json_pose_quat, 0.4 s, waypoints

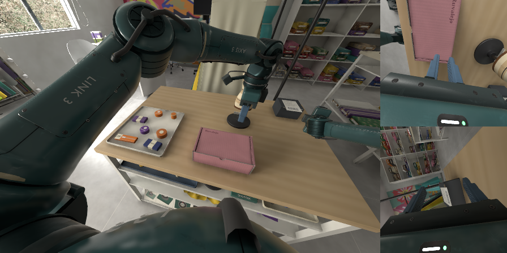R 731 -418 107, 84 -43 -34, -34 6 -94, 84. L 521 -61 193, -1 1 -100, 99 -13 -1, 20. Base. Head 16 42. Camera 110 23 482, 71 20 -67, 27 -96 0
{"right": {"position": [0.731, -0.418, 0.107], "rotation": [0.276, -0.461, 0.675, -0.506], "gripper": 0.084}, "left": {"position": [0.521, -0.061, 0.193], "rotation": [0.010, -0.751, -0.660, 0.000], "gripper": 0.020}, "base": [0.000, 0.000, 0.000], "head": [0.277, 0.738]}

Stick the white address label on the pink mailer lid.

{"base": [-0.001, -0.013, 0.059], "head": [0.276, 0.738]}
